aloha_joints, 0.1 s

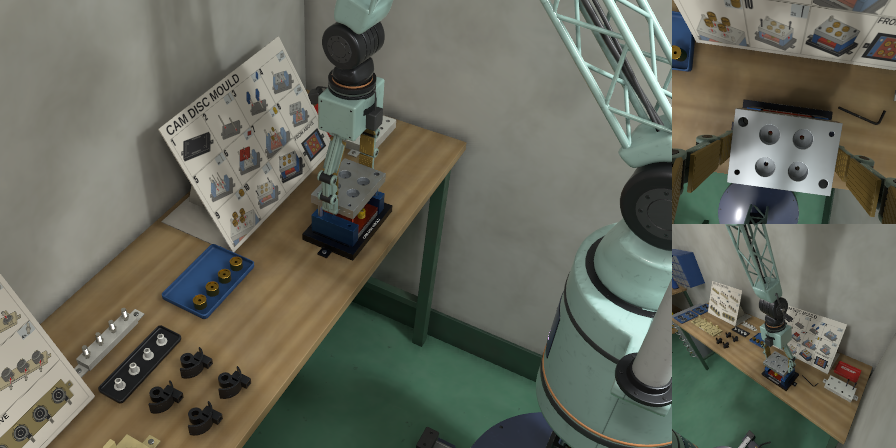R joints 7 38 127 0 14 -6, 625 -71 114, 0 0 -100, 0 -100 0, 139. Torso joints 162. Camera 54 994 1122, 36 -64 -68, -87 -50 1
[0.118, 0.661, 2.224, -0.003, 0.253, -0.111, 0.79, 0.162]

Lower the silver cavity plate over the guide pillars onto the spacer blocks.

[0.118, 0.672, 2.225, -0.003, 0.239, -0.110, 0.73, 0.162]
